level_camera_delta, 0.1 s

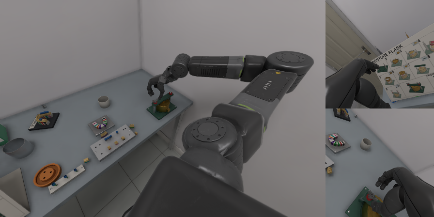R -2 414 497, 0 100 -1, -82 1 57, 35, tips 15 22 124, 23 72 125, 7 71 125, -10 40 66, -22 39 60. L -492 254 -215, -30 94 17, 81 34 -47, 96, tips 15 12 123, 21 -106 124, 4 -106 125, -13 -107 122, -28 -104 102. Base. Head -60 43. Camera 1319, 6 71 70, 100 -9 0

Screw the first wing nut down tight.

R500500501500466501500t500500500i500499500m499500500r500500499l500500500 L500500500 B500500500
